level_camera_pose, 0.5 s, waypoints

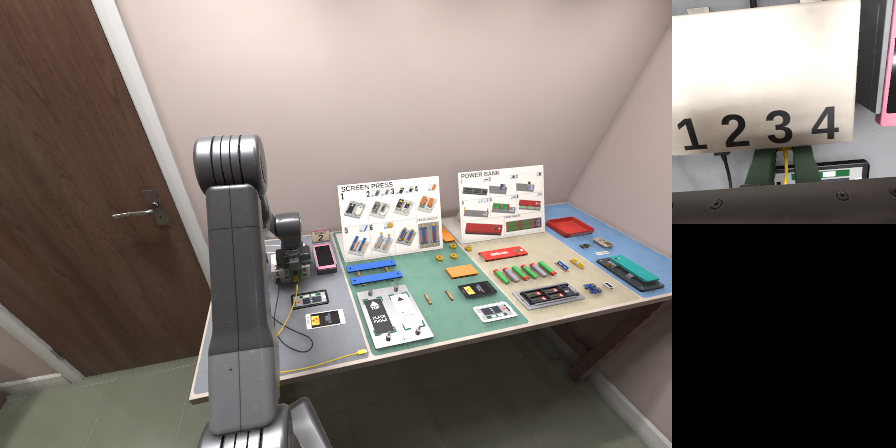R -140 679 639, 0 100 -1, 98 0 21, 15. Base. Camera 1516, 0 58 82, 100 0 0
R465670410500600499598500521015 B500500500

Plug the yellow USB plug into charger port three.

R465670410500600500598500521030
